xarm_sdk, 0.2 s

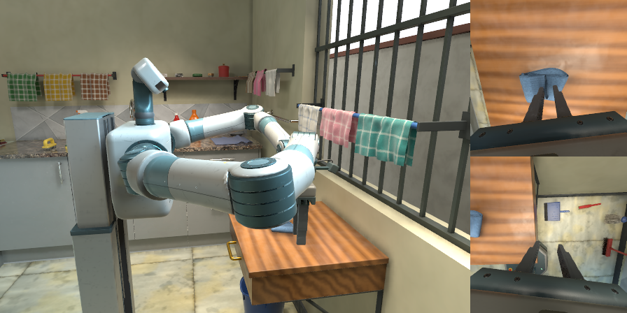R 496 -306 961, 0 0 -100, -17 -99 0, 47. L 552 6 890, -1 8 -100, 13 -99 -8, 23. Base. Camera 203 -1046 1372, 14 96 -23, 99 -15 -1
right.set_servo_cartesian([495.7, -306.3, 961.1, -179.9, 0.3, -9.7])
right.set_gripper_position(313)
left.set_servo_cartesian([551.8, 5.6, 889.5, -175.3, 0.0, 7.6])
left.set_gripper_position(155)
base.move(0.0, 0.0, 0.0)

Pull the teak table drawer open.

right.set_servo_cartesian([495.7, -306.1, 961.2, -180.0, 0.3, -9.7])
left.set_servo_cartesian([545.4, 36.2, 927.7, -178.3, -0.1, 7.1])
left.set_gripper_position(175)
